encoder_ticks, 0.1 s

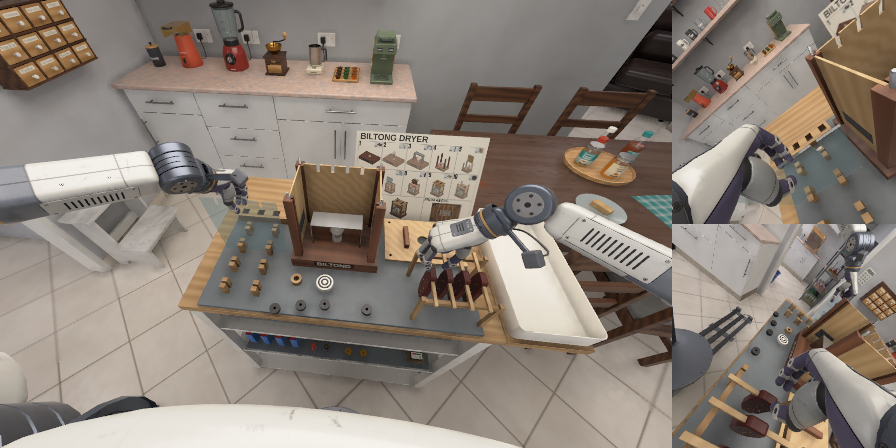R joints 59 60 -70 107 102 -63 -52, 458 -195 184, 0 0 -100, 0 100 0, 22, tips 15 28 124, 24 65 125, 6 65 125, -10 40 66, -22 39 60. L joints 97 67 -111 111 55 -52 60, 562 312 221, 1 0 -100, -100 0 -1, 16, tips 15 -31 124, 24 -62 125, 6 -63 126, -10 -40 66, -21 -39 59. Torso joints 865. Base. Head 6 50. Camera 127 8 693, 64 7 -76, 11 -99 0
2723,2731,1254,3269,3212,1328,1452,22,15,28,124,24,65,125,6,65,125,-10,40,66,-22,39,60,3154,2806,783,3313,2671,1461,2726,16,15,-31,124,24,-62,125,6,-63,126,-10,-40,66,-21,-39,59,865,0,0,2048,2118,2613

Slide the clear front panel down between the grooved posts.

2723,2731,1254,3269,3212,1328,1452,21,15,29,124,24,65,125,6,65,125,-10,40,66,-21,39,59,3154,2806,783,3313,2671,1461,2726,9,15,-37,124,24,-57,125,6,-57,126,-10,-40,66,-20,-39,59,865,0,0,2048,2118,2613
